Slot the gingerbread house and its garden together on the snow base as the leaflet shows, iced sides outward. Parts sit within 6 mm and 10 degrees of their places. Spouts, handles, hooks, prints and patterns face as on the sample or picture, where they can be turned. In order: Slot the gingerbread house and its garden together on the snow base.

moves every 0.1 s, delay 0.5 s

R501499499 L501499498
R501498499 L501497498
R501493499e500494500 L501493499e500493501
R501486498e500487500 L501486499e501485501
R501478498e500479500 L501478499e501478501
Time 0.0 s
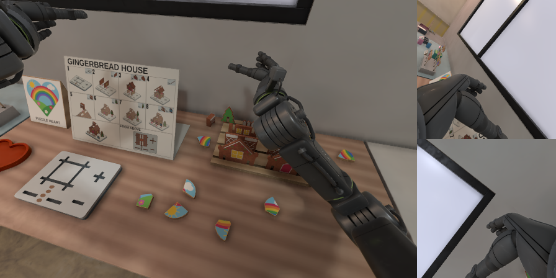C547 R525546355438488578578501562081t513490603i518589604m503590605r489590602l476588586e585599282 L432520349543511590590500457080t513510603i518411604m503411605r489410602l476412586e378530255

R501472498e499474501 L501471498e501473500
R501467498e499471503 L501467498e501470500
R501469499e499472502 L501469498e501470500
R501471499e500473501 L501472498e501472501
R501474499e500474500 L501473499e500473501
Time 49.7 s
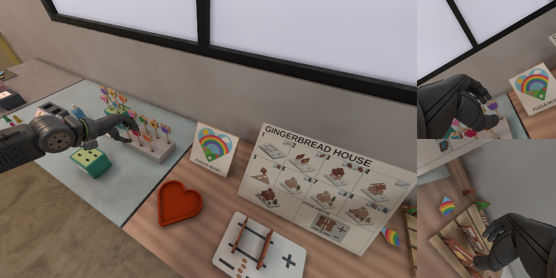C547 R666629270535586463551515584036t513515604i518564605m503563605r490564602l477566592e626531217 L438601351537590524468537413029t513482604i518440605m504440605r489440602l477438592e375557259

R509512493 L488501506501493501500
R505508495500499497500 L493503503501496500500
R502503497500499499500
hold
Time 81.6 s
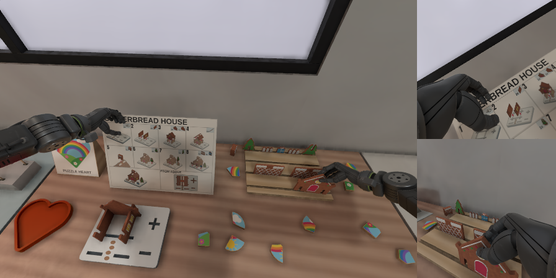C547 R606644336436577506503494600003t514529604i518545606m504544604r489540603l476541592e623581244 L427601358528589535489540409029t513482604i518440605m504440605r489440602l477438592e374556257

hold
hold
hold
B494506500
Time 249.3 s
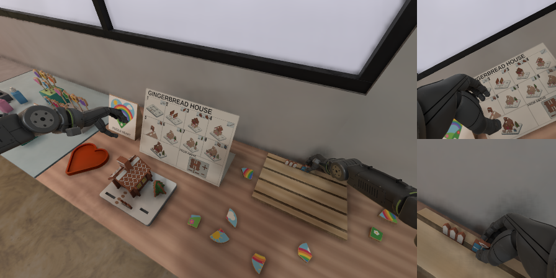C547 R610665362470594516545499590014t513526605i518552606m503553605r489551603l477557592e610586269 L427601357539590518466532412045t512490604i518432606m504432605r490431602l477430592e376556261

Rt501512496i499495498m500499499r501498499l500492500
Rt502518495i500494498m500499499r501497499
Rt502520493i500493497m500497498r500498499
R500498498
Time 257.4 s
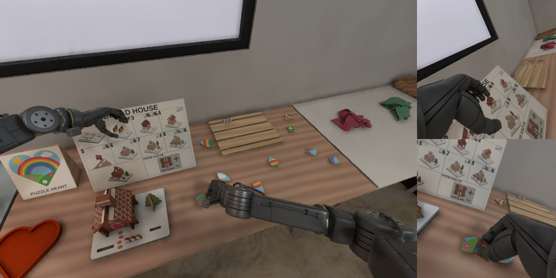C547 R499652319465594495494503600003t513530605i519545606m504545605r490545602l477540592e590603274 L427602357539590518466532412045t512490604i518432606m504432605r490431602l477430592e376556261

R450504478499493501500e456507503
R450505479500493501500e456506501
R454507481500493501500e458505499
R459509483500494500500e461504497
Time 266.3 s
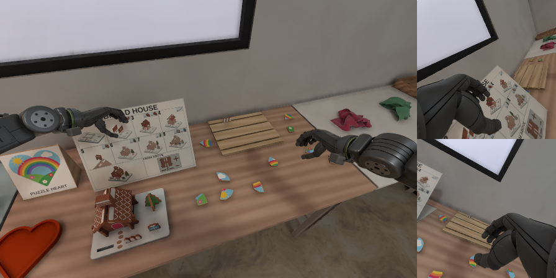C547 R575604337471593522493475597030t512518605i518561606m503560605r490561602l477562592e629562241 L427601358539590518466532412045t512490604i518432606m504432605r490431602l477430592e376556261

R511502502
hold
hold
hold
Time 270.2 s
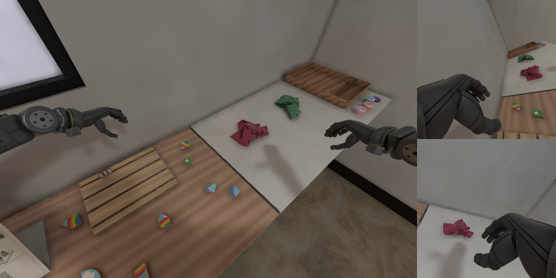C547 R596601342473592528497471596030t512518605i518561606m503560605r490561602l477562592e629559235 L427601357539590518466532412045t512490604i518432606m504432605r490431602l477430592e375556259

hold
hold
hold
hold
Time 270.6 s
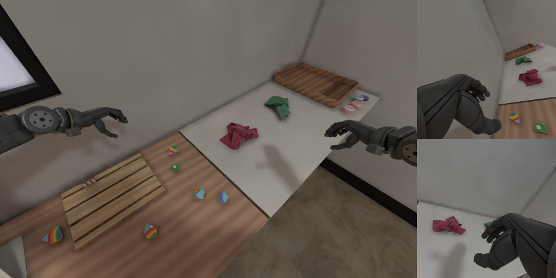C547 R596601342473592528497470595030t512518605i518561606m503560605r490561602l477562592e629559235 L427601357539590518466532412045t512490604i518432606m504432605r490431602l477430592e374556260

hold
hold
hold
hold
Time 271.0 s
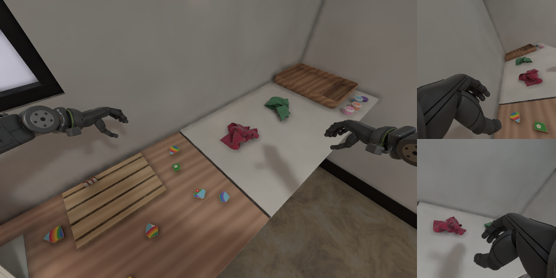C547 R596601342474592528497470595030t512518605i518561606m503560605r490561602l477562592e630559237 L427601358540590518466533412045t512490604i518432606m504432605r490431602l477430592e376556262

Re499501501 Le501507501
hold
Re499501501 Le501513499
Le501513498
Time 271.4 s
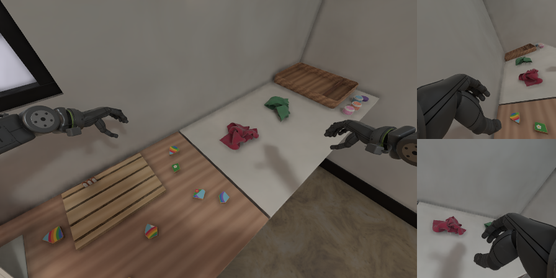C547 R596601342474592528497470595030t512518605i518561606m503560605r490561602l477562592e630559236 L427601357539590518466532412045t512490604i518432606m504432605r490431602l477430592e375556261

Le501514498
Le502515500
Le502517499
Le503520500
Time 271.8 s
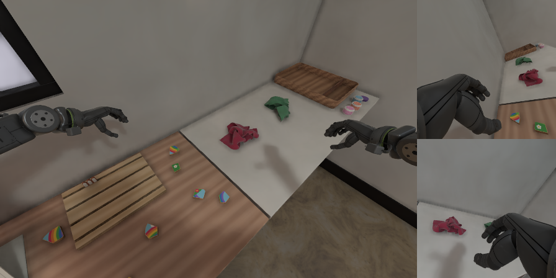C547 R596601342474592528497470595030t512518605i518561606m503560605r490561602l477562592e630559236 L427601358539590518466532412045t512490604i518432606m504432605r490431602l477430592e376557261

Le504523500
L500499499e505527498
Le508534499
L500499499e512541500
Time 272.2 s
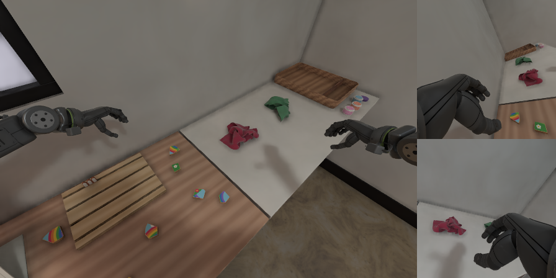C547 R596601342474592528497470595030t512518605i518561606m503560605r490561602l477562592e630558236 L427601358539590518466532412045t512490604i518432606m504432605r490431602l477430592e376562260

Le517548501
Le523552504
Le525548505
hold
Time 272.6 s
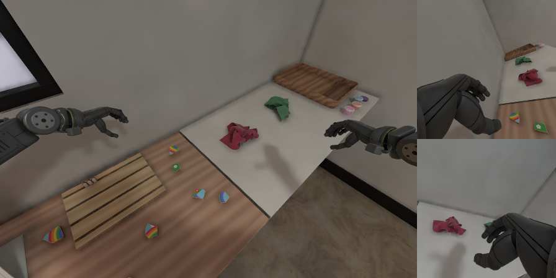C547 R596601342474592528497470595030t512518605i518561606m503560605r490561602l477562592e630559236 L427601358539590518466532412045t512490604i518432606m504432605r490431602l477430592e377569259

hold
hold
hold
L499499498t500496500i500504500m500504500r500504500l500504500
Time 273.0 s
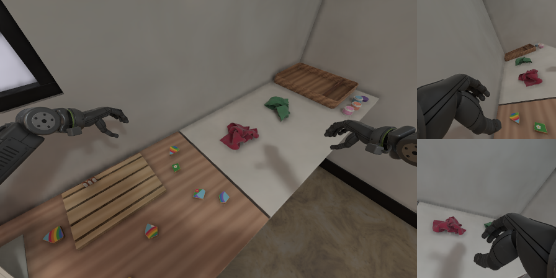C547 R596601342474592528497470595030t512518605i518561606m503560605r490561602l477562592e630559237 L427601358540590518466532412045t512490604i518432606m504432605r490431602l477430592e382584259

L497499498i500502500m500501500l500505500
L494499497499498500500t501491499i500504499m500503499r500504500
L490502495499496500500t501500500i500501500m500501500
L484507493498494499500t500496500i500504500m500502500
L478513490497492499500t499502500i500501500
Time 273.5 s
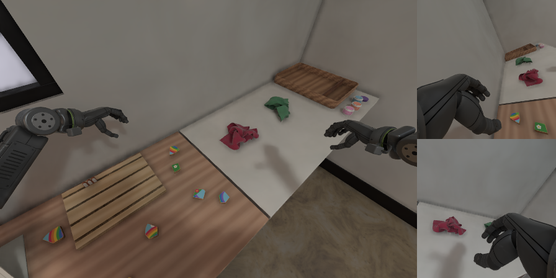C547 R596601342474592528497470595030t512518605i518561606m503560605r490561602l477562592e630559236 L427601358539590518466532412045t512490604i518432606m504432605r490431602l477430592e386592260

L472520489496490499500
L468525488496488499500i500499500
L466529487495487498500
L465531486495486498500
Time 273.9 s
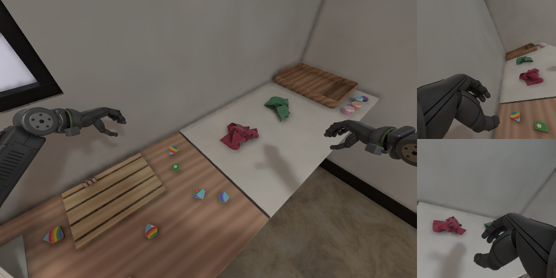C547 R596601342474592528497470595030t512518605i518561606m503560605r490561602l477562592e630559236 L426602357539590518468532411035t513483604i518436605m504435605r490436602l477434592e385591259

L465532486495486498500
L465533486496486498500
L465533487496486498500
L466533487496486497500
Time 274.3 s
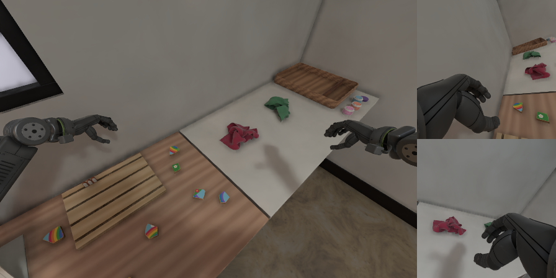C547 R596601342473592528497470595030t512518605i518561606m503560605r490561602l477562592e630559237 L417608354538590519478529407036t512485604i518437605m504436605r490436602l477435592e383591253

L466533487495485497500
L465534486496485497500
L465535486496485497500
L465536486496486496500
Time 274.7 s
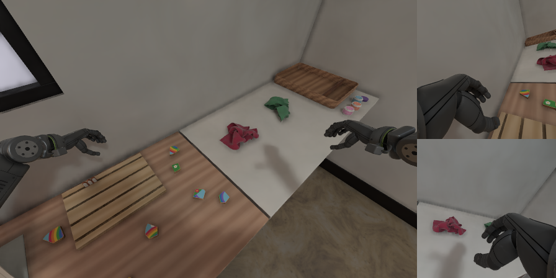C547 R596601342473592528497470595030t512518605i518561606m503560605r490561602l477562592e630559237 L405619350538590520495524403036t512485604i518437605m504436605r490436602l477435592e383594245

L466535487496486496500
L467535488497486496500
L468534488497486497500
L469534488497486496500
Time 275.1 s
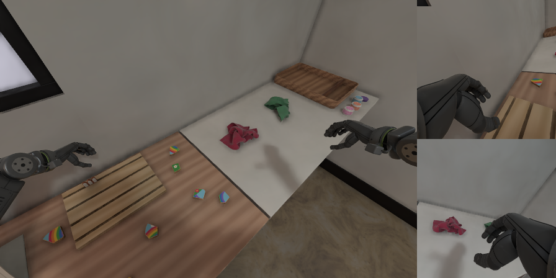C547 R596601342474592528497470595030t512518605i518561606m503560605r490561602l477562592e630559237 L393630346538590522513518403036t512485604i518437605m504436605r490436602l477435592e385597239

L469534488497486496500
L471533489498487496500
L474532491499488497500
L479529493499489497500
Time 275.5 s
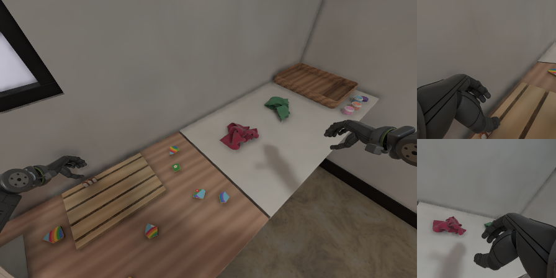C547 R596601342474592528497470595030t512518605i518561606m503560605r490561602l477562592e630559237 L381642342539589524530513405036t512485604i518437605m504436605r490436602l477435592e388601237

L486524496499491498500
L492517499499494498500
L498510501499496499500
L501505501
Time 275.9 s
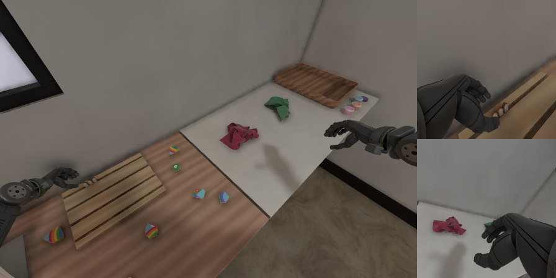C547 R596601342474592528497470595030t512518605i518561606m503560605r490561602l477562592e630559237 L371654338539588528545508411036t512485604i518437605m504436605r490436602l477435592e391604238

hold
L501500500
hold
hold
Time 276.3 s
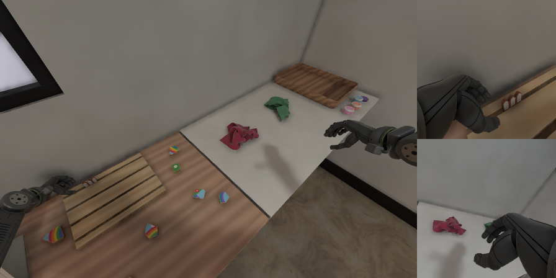C547 R596601342474592528497470595030t512518605i518561606m503560605r490561602l477562592e630559237 L365663337539587531555506416036t512485604i518437605m504436605r490436602l477435592e394607240

hold
L502500501t500495500i500505500m500505500r500505500l500505500
L504500503
L509501506501500500500i500505500m500505500r500505500l500505500
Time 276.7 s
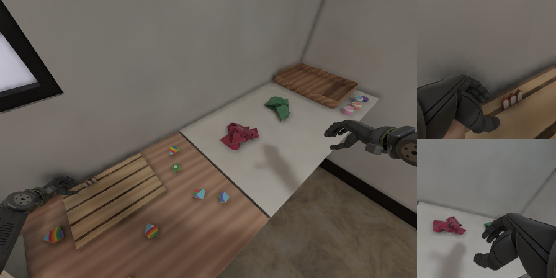C547 R596601342474592528497470595030t512518605i518561606m503560605r490561602l477562592e630559237 L365665338539587531556505417036t512485604i518437605m504436605r490436602l477435592e394607241

L513502510t500496500i500506500m500505500r500505500l500505500
L516503512i500505500m500505500r500505500l500505500
L515503512t500497500i500506500m500505500r500505500l500505500
L512502509t500496500i500506500m500505500r500505500l500505500
L508501506t500496500i500506500m500505500r500505500l500505500
Lt500496500i500506500m500505500r500505500l500505500
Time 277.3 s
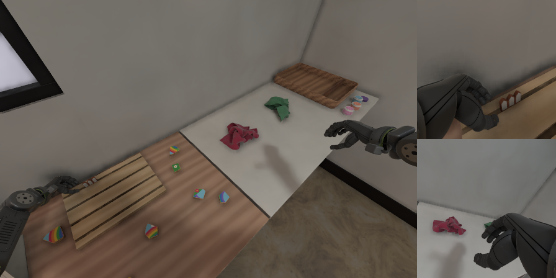C547 R596601342474592528497470595030t512518605i518561606m503560605r490561602l477562592e630559237 L366665339539587531556505417027t512481604i518442605m504441605r490441602l477439592e394608242

Lt500496500i500506500m500505500r500505500l500505500
Lt500496500i500506500m500505500r500505500l500505500
Lt500496500m500505500r500505500l500505500
Lt500498499m500500499r500507500l500507500
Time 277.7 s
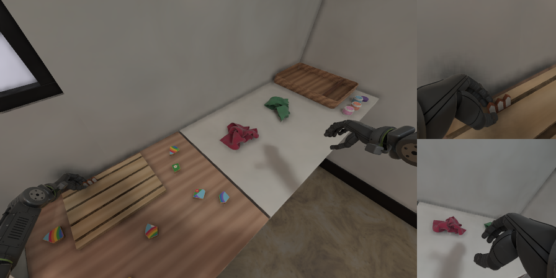C547 R596601342474592528497470595030t512518605i518561606m503560605r490561602l477562592e630559237 L371666343539586532556505418017t513477604i518449606m504447605r490447602l477446592e396609244

Lt501492498i499505498m500500499
Lt501486495i499507497m500501498
Lt502485495m500502499
hold
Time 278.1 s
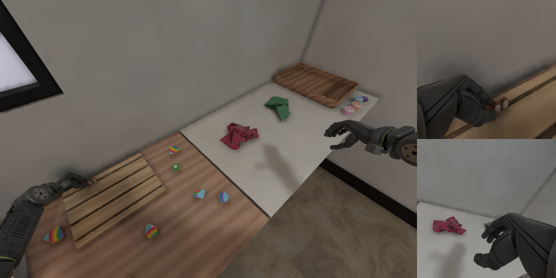C547 R596601342474592528497470595030t512518605i518561606m503560605r490561602l477562592e630559237 L372666344539586532556505418006t513473604i518455606m504454606r490454602l477452592e397610245

L500499499
L500497499
L500494499
L500487499
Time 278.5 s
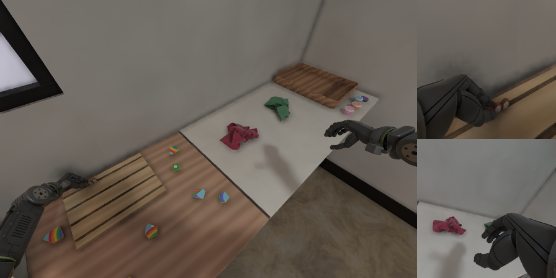C547 R596601342474592528497470595030t512518605i518561606m503560605r490561602l477562592e630559237 L372666344539586532556505418004t512473604i518457606m504455604r490460602l477459592e396610245

L500478499
L500464499
L501452499
L500442499t502487496m500504498
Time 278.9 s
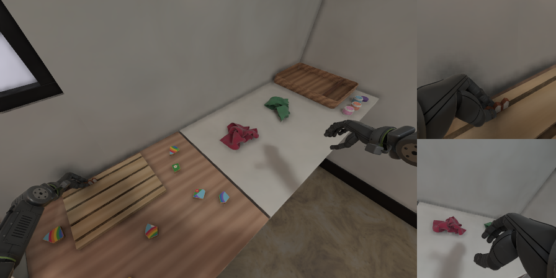C547 R596601342474592528497470595030t512518605i518561606m503560605r490561602l477562592e630559237 L372666344539586532556505418003t513473604i518457606m504456604r490461602l477459592e396610245

L500437499
L500434499
L501433499500501500500
L501433499
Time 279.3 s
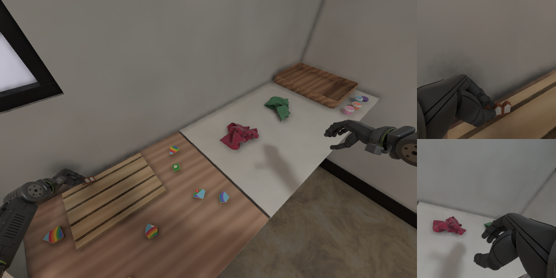C547 R596601342474592528497470595030t512518605i518561606m503560605r490561602l477562592e630559237 L372658344539587532556505418003t512472604i518458605m504454605r490461602l477459592e394608242

L501434499
L500434499
L500434499
L500436499
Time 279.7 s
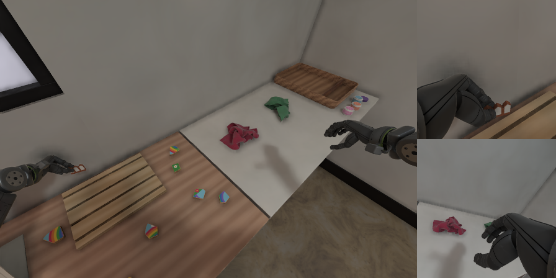C547 R596601342474592528497470595030t512518605i518561606m503560605r490561602l477562592e630559237 L372637344538587532557505418003t512472604i518458605m503455605r490461602l477459592e388601238

L501440499
L501451499
L501465499
L500481499
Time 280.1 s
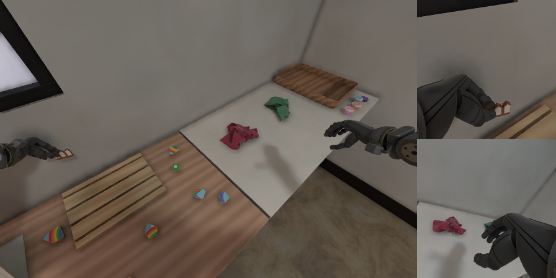C547 R596601342474592528497470595030t512518605i518561606m503560605r490561602l477562592e630559237 L372614344538587532556506417003t512472604i518458605m503455605r490461602l477459592e383594238

L500491499
hold
hold
Lt503487496i499504498m500504498
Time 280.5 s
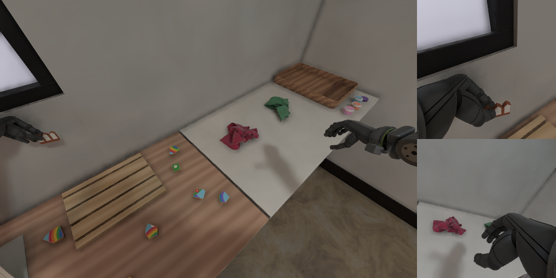C547 R596601342474592528497470595030t512518605i518561606m503560605r490561602l477562592e630559237 L372595344538587532556506417003t512472604i518458605m503455605r490461602l477459592e379586240

hold
hold
hold
hold
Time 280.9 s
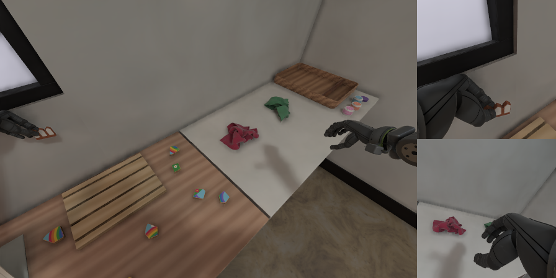C547 R596601342474592528497470595030t512518605i518561606m503560605r490561602l477562592e630559237 L372591344539587532556505417003t512472604i518458605m503455605r490461602l477459592e378584241

hold
B499501503
B495504512
B489509525
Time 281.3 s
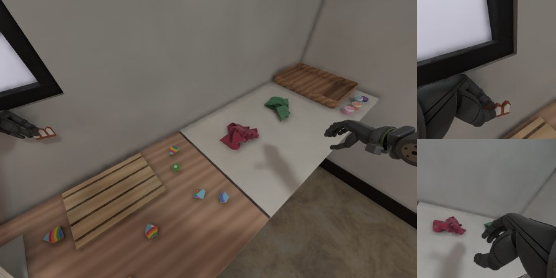C547 R596601342474592528497470595030t512518605i518561606m503560605r490561602l477562592e630559237 L372591344539587532556505417003t512472604i517458605m503455605r490461602l477459592e378584241

L498500497 B483513538
B478517550
B474521561
B471523569
Li500504498m501504497 B468524574
